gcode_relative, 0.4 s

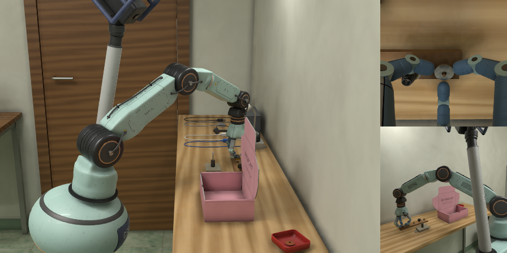R 417 466 23, 1 1 -100, 40 91 1, 29, tips 0 -22 132, 20 11 133, -20 11 133. Base. Camera 394 -1421 681, -9 96 -27, 100 9 0

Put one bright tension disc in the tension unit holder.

G91 G1 X0.0 Y0.0 Z0.0 A0.0 B0.0 C0.0 S15.2
M100 (thumb) 0.0 1.8 0.0
M100 (index) -4.9 -1.7 0.1
M100 (middle) 3.7 -2.5 0.0
